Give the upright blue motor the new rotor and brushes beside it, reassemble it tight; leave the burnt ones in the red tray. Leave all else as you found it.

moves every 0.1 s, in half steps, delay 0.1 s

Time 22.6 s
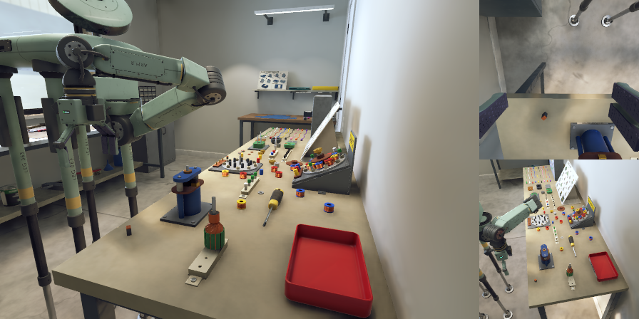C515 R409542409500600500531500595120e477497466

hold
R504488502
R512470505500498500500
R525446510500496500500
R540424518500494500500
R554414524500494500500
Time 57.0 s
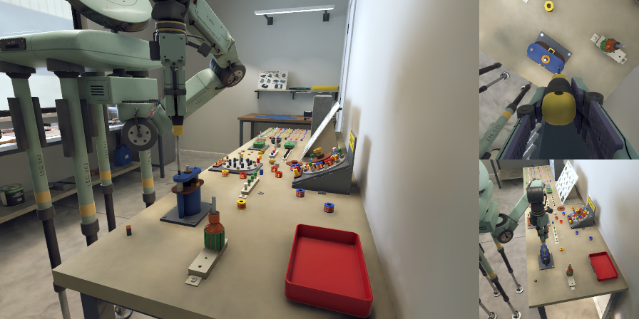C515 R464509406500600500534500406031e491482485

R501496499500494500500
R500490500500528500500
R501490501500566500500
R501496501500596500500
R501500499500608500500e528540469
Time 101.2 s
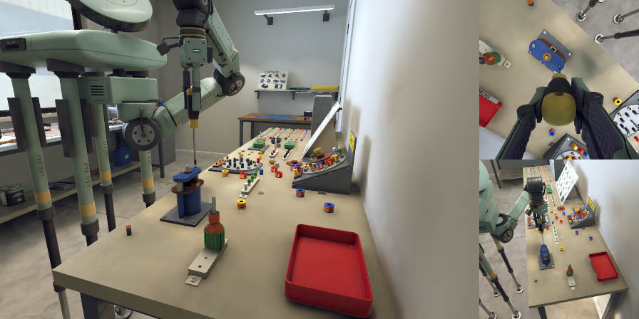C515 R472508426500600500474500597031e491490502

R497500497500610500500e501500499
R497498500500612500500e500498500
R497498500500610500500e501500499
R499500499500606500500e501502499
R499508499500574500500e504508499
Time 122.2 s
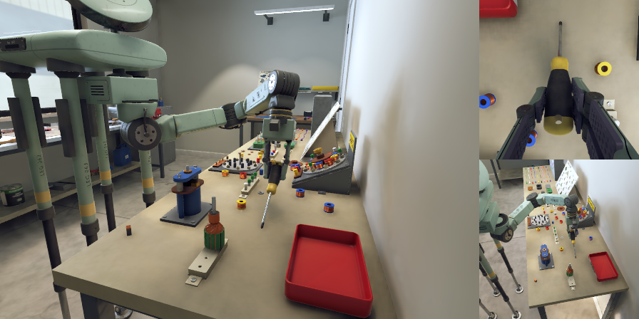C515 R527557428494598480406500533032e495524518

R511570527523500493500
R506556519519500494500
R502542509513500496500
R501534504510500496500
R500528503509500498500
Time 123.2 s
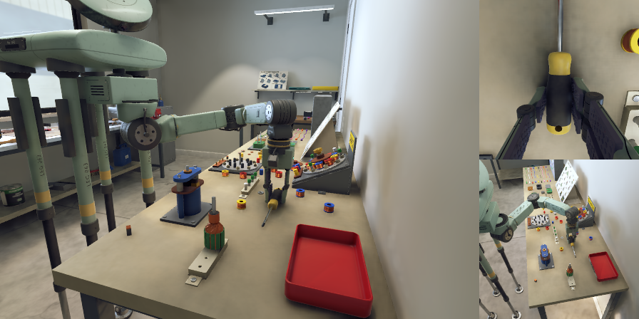C515 R529575434500600500406500533031e496526517

hold
hold
R500500500
hold
hold
R500486500
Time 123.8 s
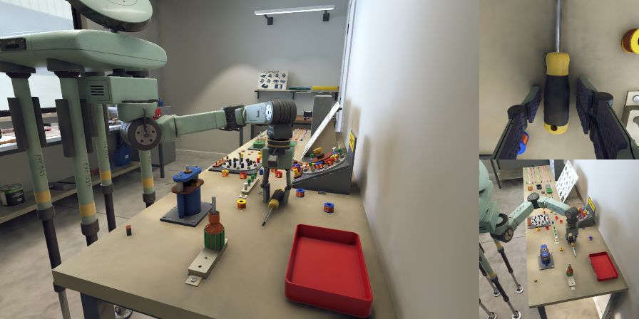C515 R529575434500600500406500533046e496526517

R500460500
R489436494500500500474e496450493
R471424486e490428492
R447420475e491434490
R425426465e494446484
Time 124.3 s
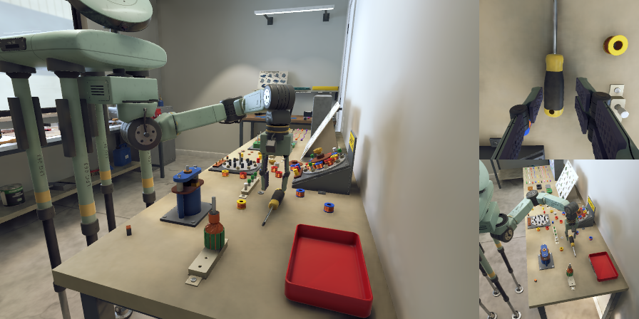C515 R526563432500600500406500533040e495516516

R409434459
R400440455
R398448452
R395454449e509468454
R392460449e513472448
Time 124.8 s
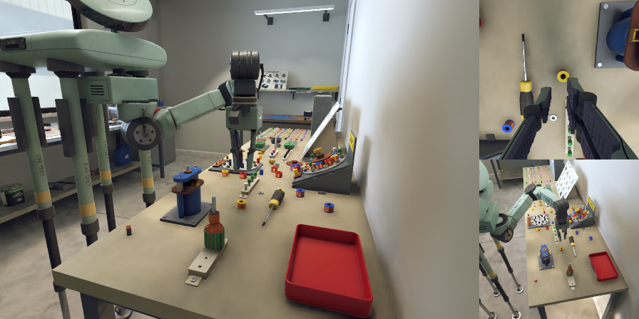C515 R502545421501600500406501533020e493502509

R393466451
R392476449
R392492449e512478430
R413508460e528514429
R443526473e528530448
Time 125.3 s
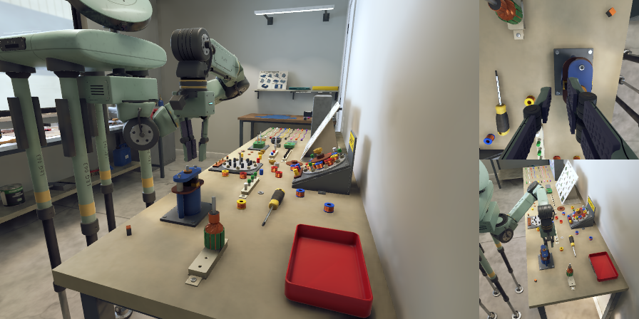C515 R472537408501600500406501533020e495493493

R474528486
hold
hold
hold
R500522500
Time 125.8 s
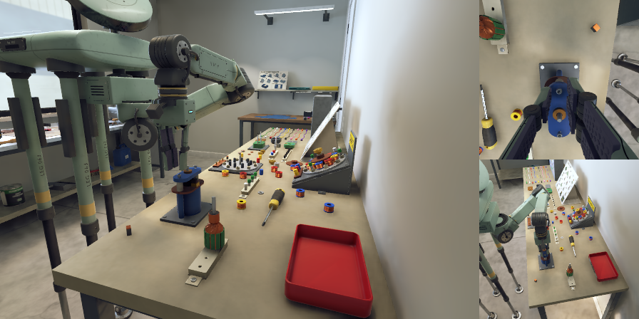C515 R464541404500600500406500533020e499496486

R500540500
R501532499
R501512499500500500486
R500502500
hold
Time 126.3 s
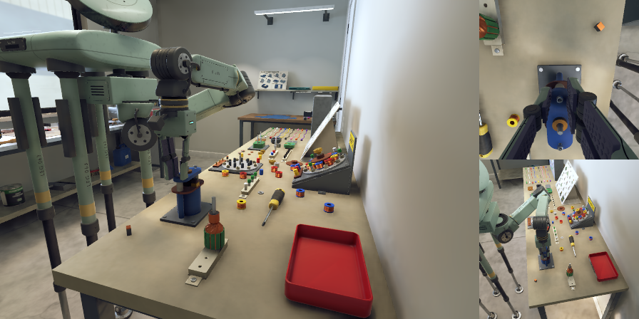C515 R464547404500600500406500533020e500499486

hold
hold
hold
R500498500
R500484500
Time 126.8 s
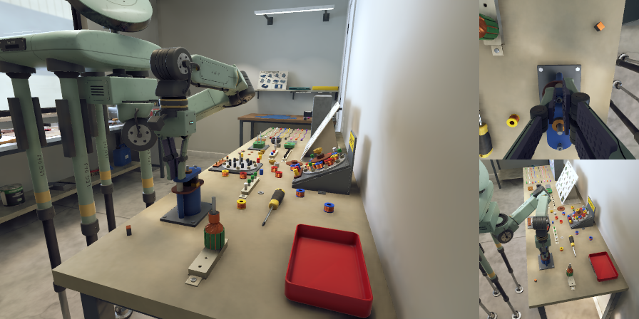C515 R464547404500600500406500533008e500499486

R501468499
R506450489
R513438472
R528440442
R543452413
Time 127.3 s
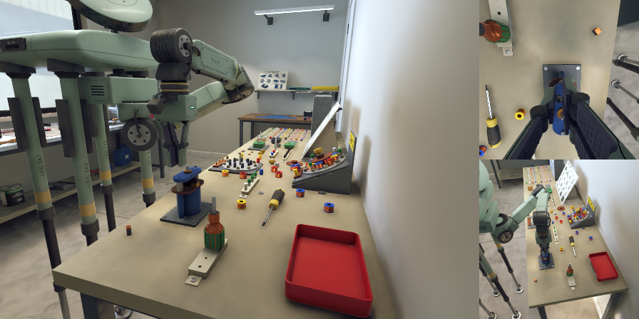C515 R466537401500600500406500533008e498494483

R549482399
R552510396
R552540399499498499500
R544566412
R535588428
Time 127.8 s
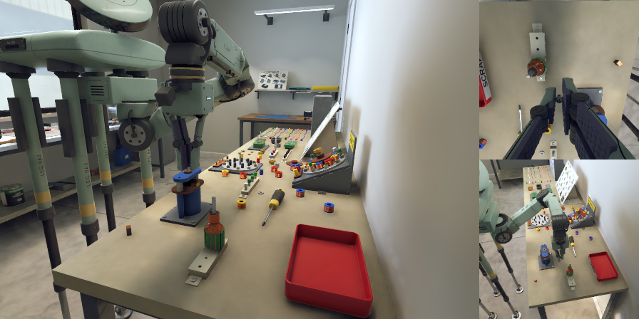C515 R478535375499600501405499532008e498493461

R530604441
R520612460
R513610475
R506590489
R502560496
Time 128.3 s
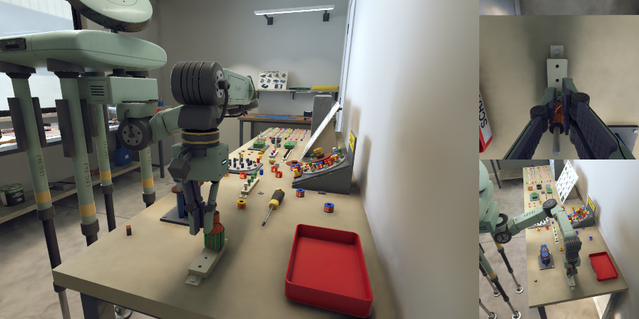C515 R485561362500600501405500532008e502506450

R500530500
hold
hold
hold
R500506500
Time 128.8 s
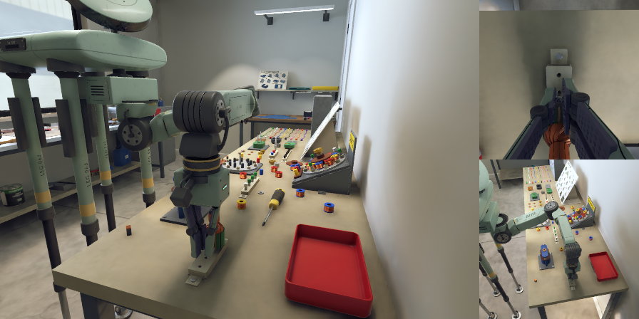C515 R485569361500600500405500532008e503509450

R500510500
R501510499
R501508499
R500508500
R499506501
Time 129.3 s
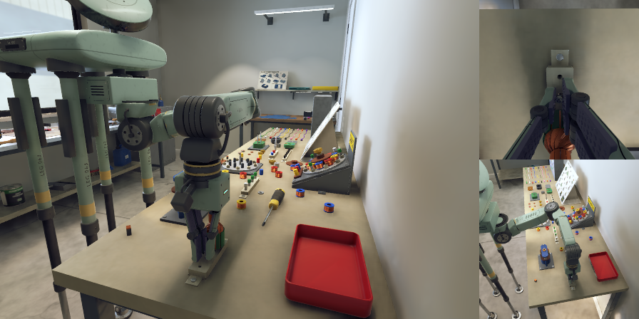C515 R486571361500600500405500532008e503510449

R500504500
hold
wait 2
R500502500
R500504500
R500504500
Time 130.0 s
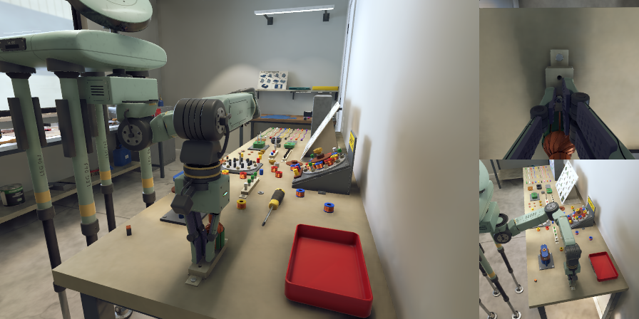C515 R485572361500600500405500532008e503511449

R500502500500500500512
hold
hold
hold
R500498500
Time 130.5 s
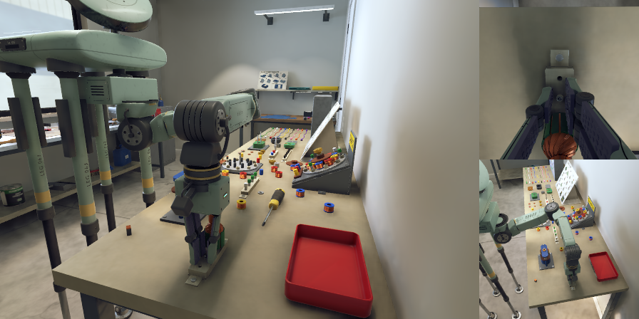C515 R485573361500600500405500532020e503511449

R500488500
R500470500
R499440501
R498414507
R495396518
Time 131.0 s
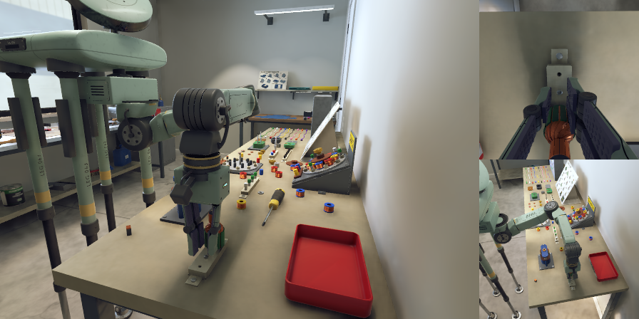C515 R485566361500600500405500532020e502508450

R491390532500502500500
R489392550501506501500
R484404566501508501500
R479424584500508500500
R475440604500510500500
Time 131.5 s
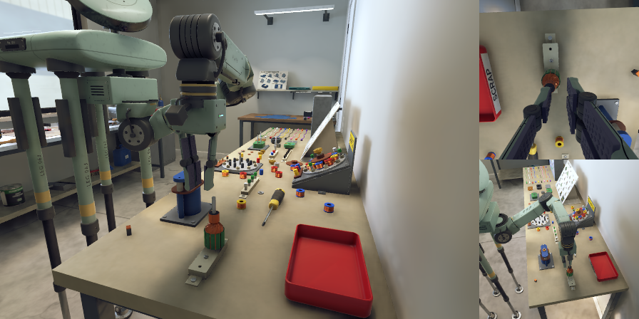C515 R483537372500600500406500535020e499495459

R475466612501510501500e501500591
R473486616503510500500
R471506617504510502500
R470522616503512503500
R473538611501512501500
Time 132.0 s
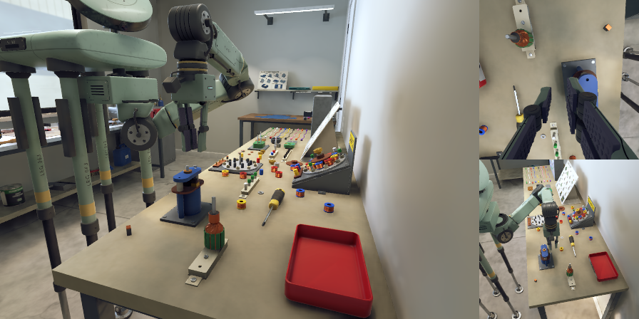C515 R476529402501600499410501544020e498495485

R477550599501510501500
R484550569e482528570
R490544539e476502551
R495524515503502500500e485492525
R498508504e495496507
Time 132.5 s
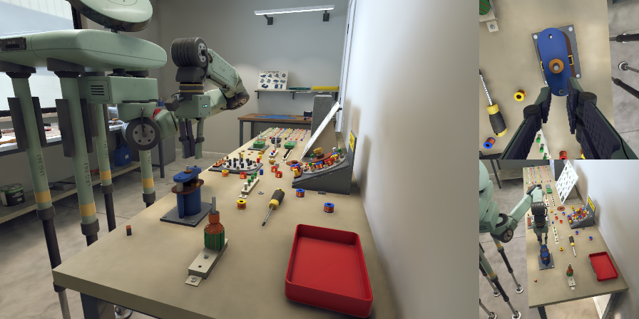C515 R470540424500600499413501550020e495503508

R500502500
hold
R500504500
R500520500
R500536500
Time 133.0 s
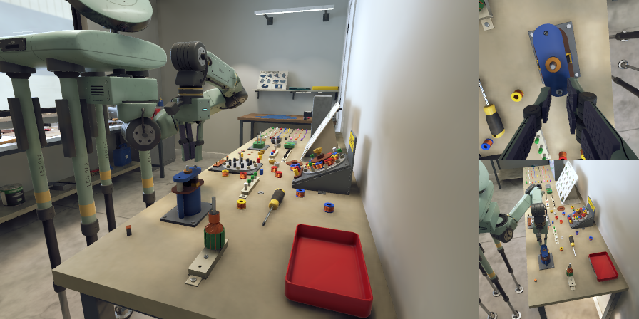C515 R470542424500600500414500551020e494503508

R500530500
R500514500499500501486
hold
R500500500500500500500
hold
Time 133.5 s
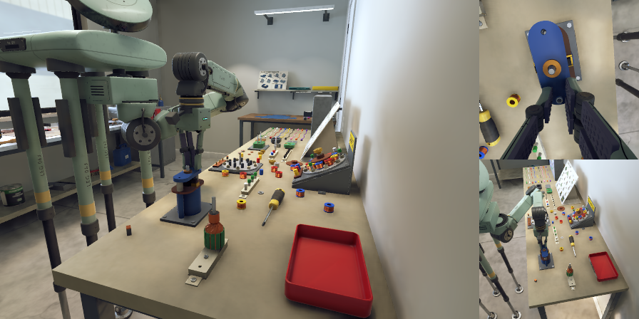C515 R470547424500600500414500551013e495506509

hold
hold
R500498500
R500484500
R502468496
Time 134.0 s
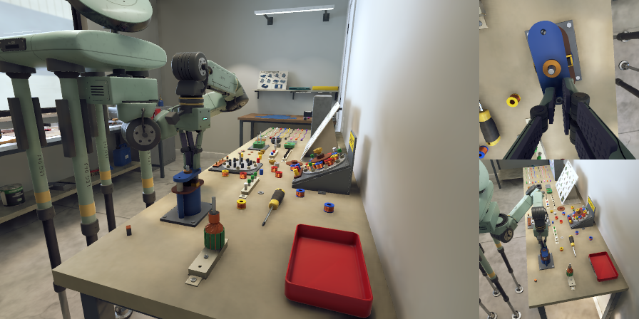C515 R470547424500600500414500551008e495505509

R504454478500498500500
R509446454500496500500
R515450421500494500500
R519462396500490500500
R524476381500490500500e517470385
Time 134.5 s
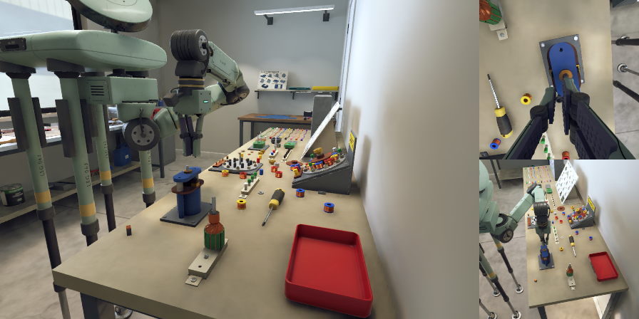C515 R472535414500600500412500548008e496497499

R524490381500490500500e523500379
R525506378499488499500e517508382
R523522377499488499500
R521538384499490499500
R523554391497492497500
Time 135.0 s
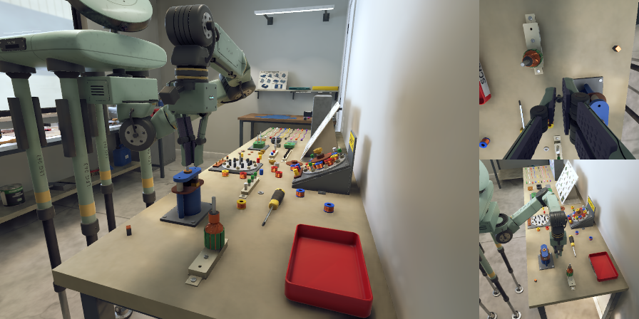C515 R478534381499600501408499539008e499494466

R520576403496492498500
R515592419497492500500
R511606441
R509608462499498499500
R505592482
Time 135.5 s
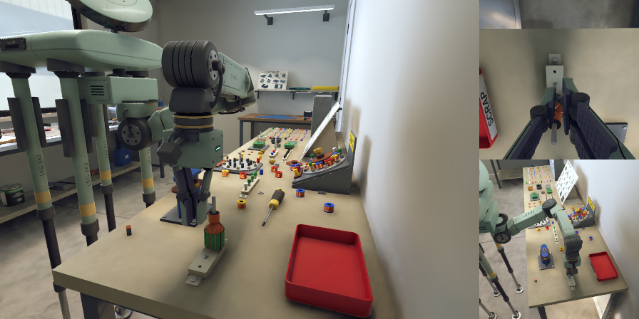C515 R483554357499600501405499532008e499503445

R502564493
R500534500
hold
hold
hold
